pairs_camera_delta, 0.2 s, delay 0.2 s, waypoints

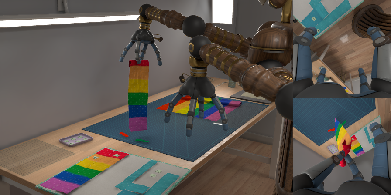R -35 -201 2044, -12 99 1, -34 -4 -94, 0, tips 0 5 177, 116 0 177, 1 23 177, -116 0 177. L 183 93 1371, -2 96 26, 33 -24 91, 195, tips 0 110 179, 110 0 179, 0 -110 179, -110 0 179. Camera 787, 2 -96 -26

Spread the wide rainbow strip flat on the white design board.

R: position x=-12 y=+4 z=-44 rotation rx=-3.8 ry=+3.8 rz=+2.2 thumb thumb_x=+0 thumb_y=+6 thumb_z=-3 index index_x=+0 index_y=+0 index_z=+0 middle middle_x=-1 middle_y=-9 middle_z=-5 ring ring_x=+0 ring_y=+0 ring_z=+0 | L: position x=-1 y=+0 z=+1 rotation rx=+0.0 ry=+0.0 rz=+0.1
